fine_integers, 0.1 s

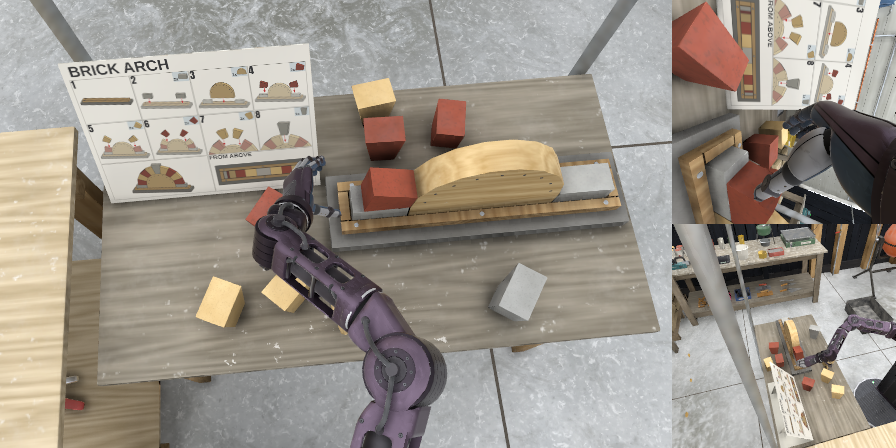R 648 -359 924, 4 -71 -70, 99 10 -5, 76, tips 13 -5 105, 17 83 105, 3 83 105, -11 84 103, -23 82 89. Base. Camera 284 -253 1873, 30 -11 -95, -33 -94 0
64774,-35873,92363,16440,18633,-7386,7599,1264,-514,10480,1732,8343,10532,305,8347,10542,-1055,8397,10251,-2270,8236,8868,0,0,0

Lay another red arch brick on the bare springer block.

64708,-32471,91985,15167,20221,-6246,7598,1270,-510,10482,1727,8338,10535,301,8366,10541,-1051,8416,10248,-2294,8415,8856,-3,13,-1
